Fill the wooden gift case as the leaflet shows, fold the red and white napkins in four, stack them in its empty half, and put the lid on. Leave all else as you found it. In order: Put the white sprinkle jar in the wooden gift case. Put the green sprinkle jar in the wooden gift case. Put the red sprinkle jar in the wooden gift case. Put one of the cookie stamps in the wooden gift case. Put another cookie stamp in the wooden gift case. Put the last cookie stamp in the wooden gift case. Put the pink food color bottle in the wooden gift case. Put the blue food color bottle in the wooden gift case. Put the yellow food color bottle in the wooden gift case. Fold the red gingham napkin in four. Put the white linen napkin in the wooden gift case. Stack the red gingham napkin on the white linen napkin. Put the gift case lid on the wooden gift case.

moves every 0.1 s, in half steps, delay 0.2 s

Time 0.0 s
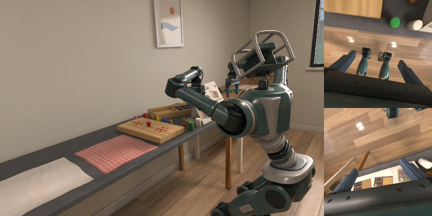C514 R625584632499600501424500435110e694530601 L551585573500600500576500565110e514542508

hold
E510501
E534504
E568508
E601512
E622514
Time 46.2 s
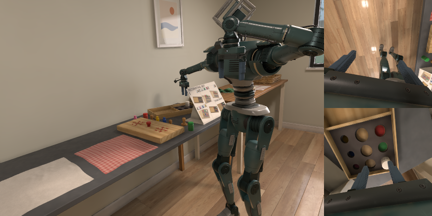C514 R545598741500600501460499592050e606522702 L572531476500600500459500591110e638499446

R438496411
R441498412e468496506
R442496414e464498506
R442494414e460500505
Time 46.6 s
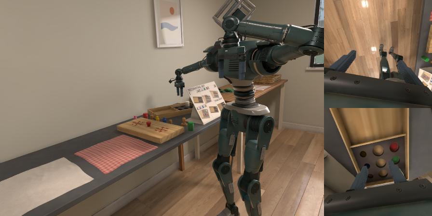C514 R533596722499600500460499592054e601521703 L572532477500600500459500591110e638500446

R441494412e449500505
R441496412500500500503e442504503
R443496412
R447496410498500501503
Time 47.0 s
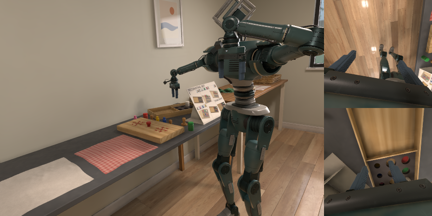C514 R520595704500600500460499592054e591521704 L572532476500600500459500591110e638500446

R455498405
R463498403
R470498398
R478500396500500500503e441500488
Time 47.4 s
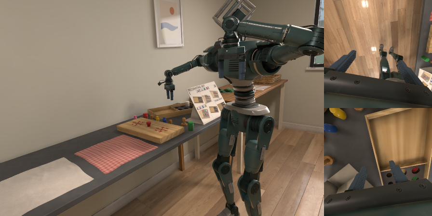C514 R510595685500600500460500592058e578519703 L572532477500600500459500591110e638500446

R486502395
R490502396
R494504394
R496502394
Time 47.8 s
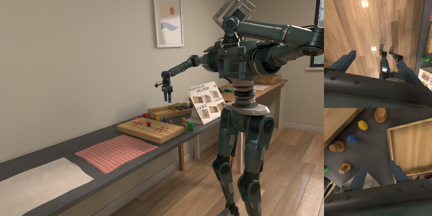C514 R505595663500600501460499592061e565518700 L572532476500600500459500591110e638500446

R503502398
R514504398498500501503
R533504403
R547504408
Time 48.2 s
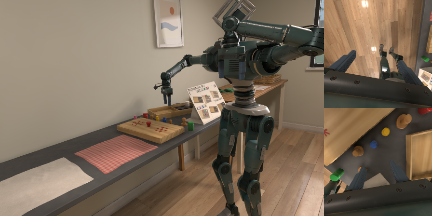C514 R505595641500600501460499592061e550517694 L572532476500600500459500591110e638500446

R564504415e454496469
R574504425499500498500e458496470
R580504431e459498467
R581504435e455502460
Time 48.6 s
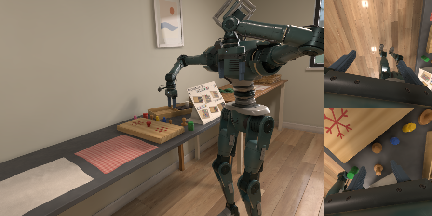C514 R516596622499600501460499592064e540516687 L572532477500600500459500591110e638500446

R583506434e448506446
R579512435e443512437
R571526442e445522430
R558538453497500499500e454526433
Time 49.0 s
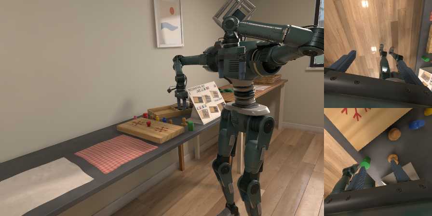C514 R533598608500600501460499592064e529518676 L572532477500600500459500591110e638500446

R533544474
R512542492
R501528502
hold
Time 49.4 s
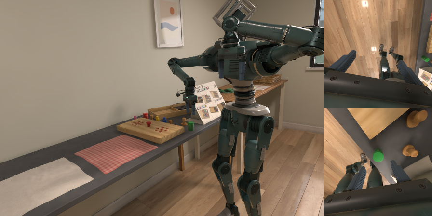C514 R543606600500600500460500592064e523523666 L572532476500600500459500591110e638500446

hold
hold
R496518501500500500496
R494540500
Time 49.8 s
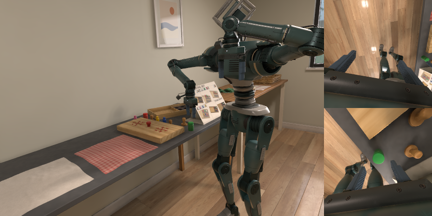C514 R543608600500600500460500592064e523524666 L572532476500600500459500591110e638500446

R494560500
R496568499500498500496
R498560501
R499542503e496516482
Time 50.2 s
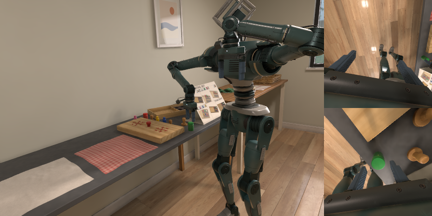C514 R542619600500600500460500591056e522529663 L572532476500600500459500591110e638500446

R501520502e496504489
R500506500e498500494
Re501500502
R498500501500502500497
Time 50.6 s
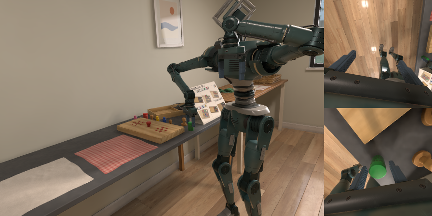C514 R542625600500600500459500591056e521531661 L572532476500600500459500591110e638500446

hold
R500500500502500499496
R500498500500500500496
R500498500500500500496
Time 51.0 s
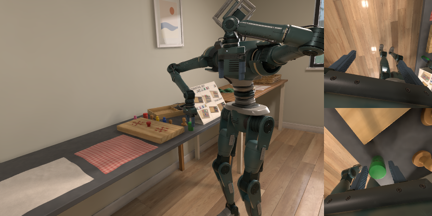C514 R542625600500600500460500592051e521531661 L572532477500600500459500591110e638500446

R500500500500500500496
R500500500500500500496
R500500500500500500496
R500500500500500500496
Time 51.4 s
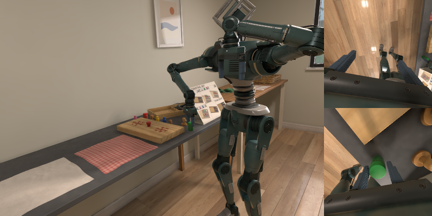C514 R542625600500600500460500592043e521531661 L572532476500600500459500591110e638500446

R500500500500500500496
R500500500500500500496
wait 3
R500474500
R499446498
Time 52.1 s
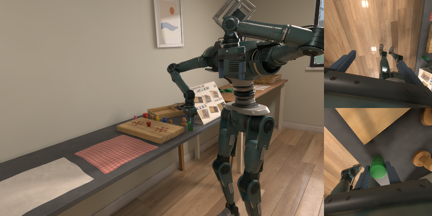C514 R542625600500600500460500592039e521531661 L572532476500600500459500591110e638500446

R496420499
R489406506
R472412522
R452428539
